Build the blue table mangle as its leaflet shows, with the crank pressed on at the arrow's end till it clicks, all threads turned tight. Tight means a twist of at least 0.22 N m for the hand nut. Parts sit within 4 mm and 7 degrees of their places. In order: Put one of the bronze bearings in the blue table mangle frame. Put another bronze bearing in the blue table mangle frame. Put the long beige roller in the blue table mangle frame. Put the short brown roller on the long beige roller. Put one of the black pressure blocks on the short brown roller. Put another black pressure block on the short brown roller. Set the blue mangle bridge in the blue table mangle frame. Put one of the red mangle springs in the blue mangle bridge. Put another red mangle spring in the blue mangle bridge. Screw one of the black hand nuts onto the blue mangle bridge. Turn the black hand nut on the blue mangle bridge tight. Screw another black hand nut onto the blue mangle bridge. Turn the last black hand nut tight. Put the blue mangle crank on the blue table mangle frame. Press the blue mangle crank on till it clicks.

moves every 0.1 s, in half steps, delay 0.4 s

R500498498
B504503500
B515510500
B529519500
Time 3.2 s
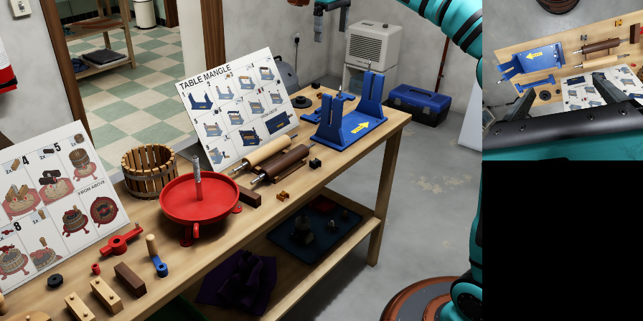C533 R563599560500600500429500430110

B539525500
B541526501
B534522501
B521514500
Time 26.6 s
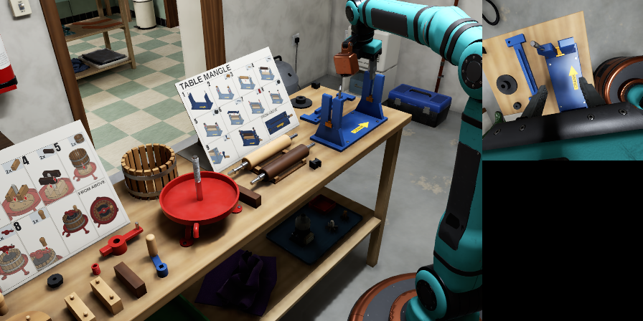C533 R598641591515598515570500429062

R343508410490500506500
R341516408492500506500
R341522410492500508500
R343528410492500508500
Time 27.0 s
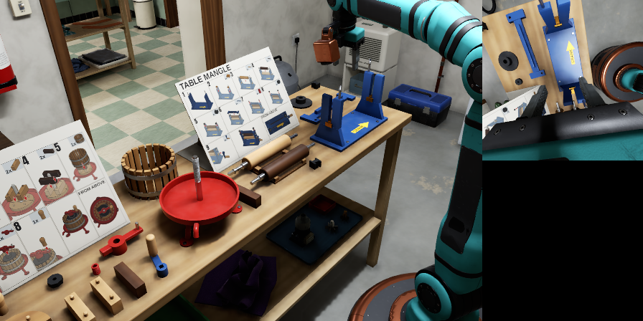C533 R578630577513599510570499429062

R349540412490500508500
R361562419490500508500
R379586427490500508500
R404614442490500508500
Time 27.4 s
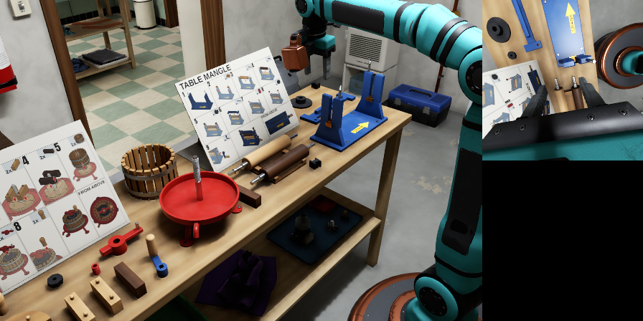C533 R553632562510599506570497429062

R430634457490500508500
R457640474
R479632485
R492608492
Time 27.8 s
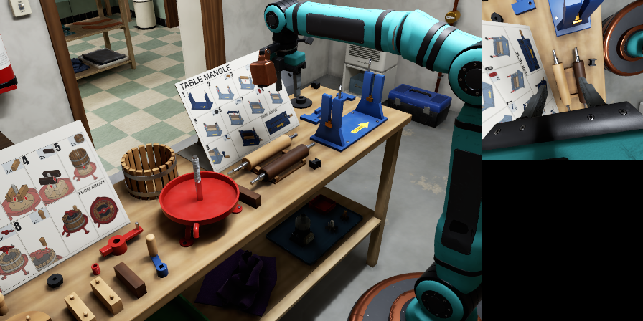C533 R530640549507600501570496429062

R498580496498500502500
R500550498
R502528498
R502512498
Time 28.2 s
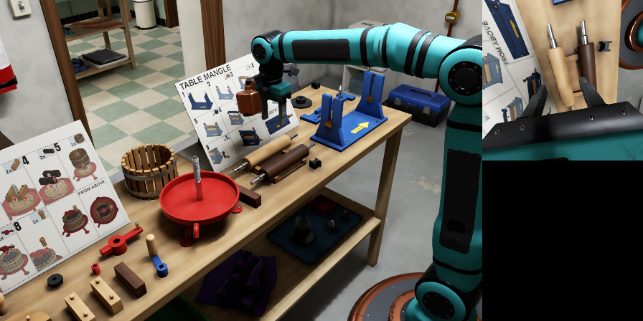C533 R520662544505600497570494429062

hold
hold
hold
hold
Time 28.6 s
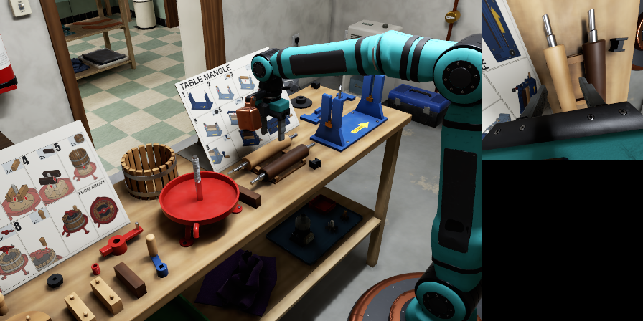C533 R520673543504600496570494429062

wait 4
R502498500
hold
hold
R502514500504500502500
R500532500506500506500
R502556500508500506500
R502566500508500506500
R502556500
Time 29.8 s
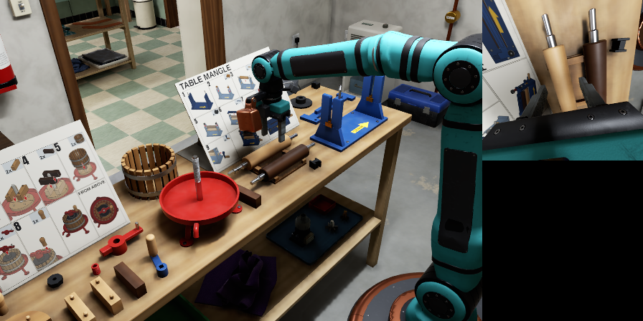C533 R520673544504600496570494429062

R500538500
R500518500
hold
hold
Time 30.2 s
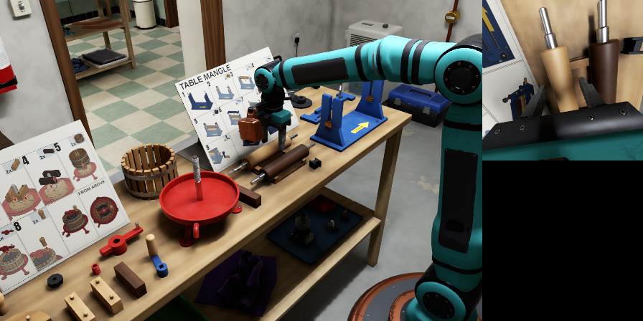C533 R520682544501600500570499429062

R502498498
hold
hold
R502498498500500500460
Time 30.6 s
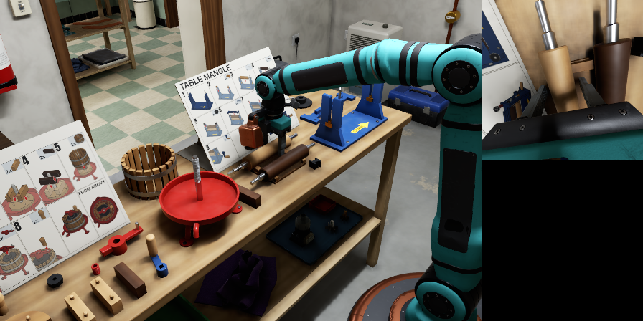C533 R520686544500600501570500429062

R502498498500500500460
R500496500500500500460
R500496500500500502460
R500496500500500502490
R502496498500500502490
R502484498500500500490
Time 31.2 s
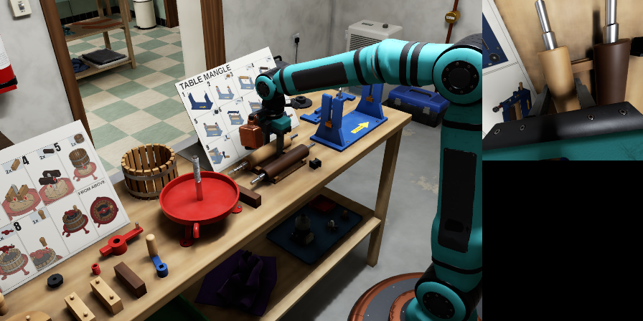C533 R520686544500600500570500429044

R502460498
R502422500500506500500
R502384500500514502500
R506362502500532502500
R512364504500554500500
R524378511500572500500
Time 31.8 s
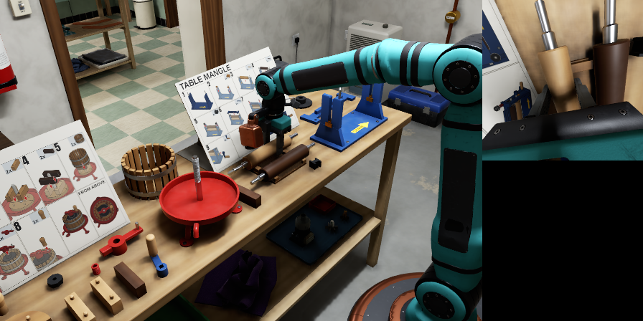C533 R520685544500600501570500429044

R535394515500580500500
R551406524500584500500
R563414530500584502500
R575422535500584500500
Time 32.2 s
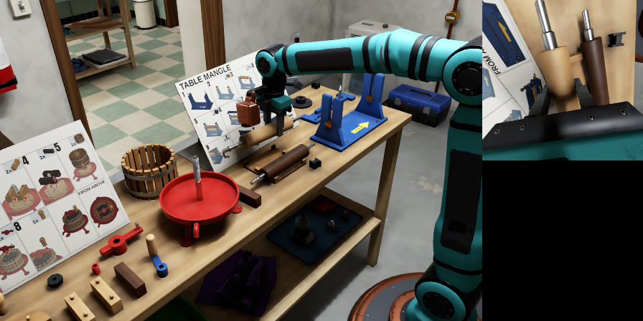C533 R521666544500600501559501419044

R583426539500584500500
R589430541500584500500
R592432543502586500500
R594434546502586500500
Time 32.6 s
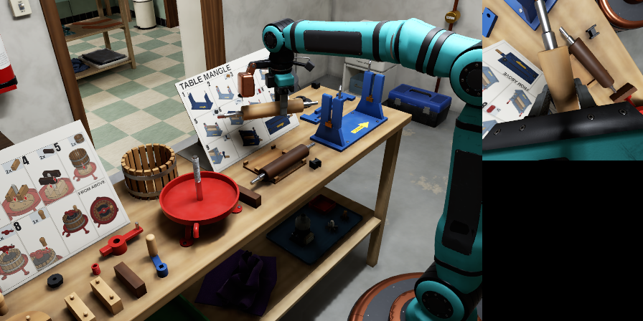C533 R528650548501600500516500401044

R594434546502586500500
R592434545502584500500
R592434545502584500500
R592434543502584500500
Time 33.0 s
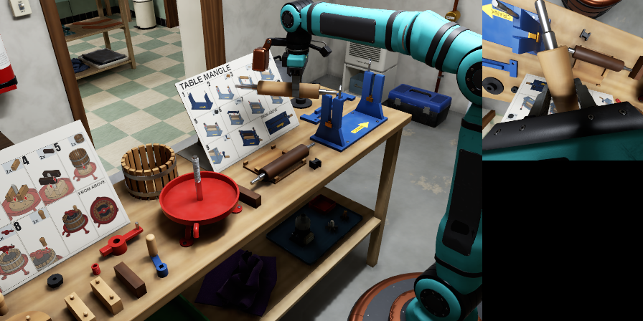C533 R541639555501600500468500405044

R592434543502584500500
R590440543500584500500
R587446541500584498500
R581460539500586498500
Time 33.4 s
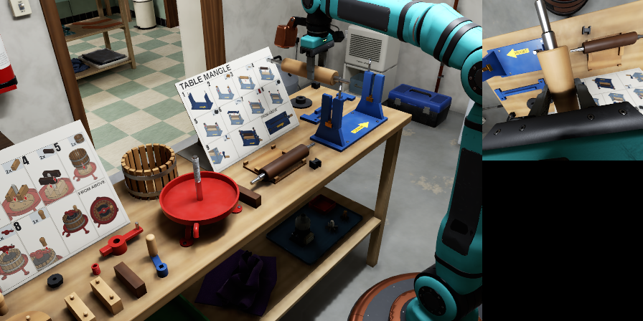C533 R556629563501600500427500432044

R573476535502586498500
R563494530502584498500
R551514524502584498500
R541534520502584498500
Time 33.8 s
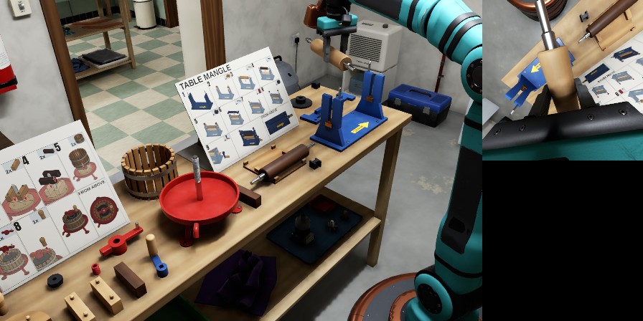C533 R571620570500600499403500474044

R530554513502584500500
R522574509502578500500
R514594505502564500500
R506600500502546498500
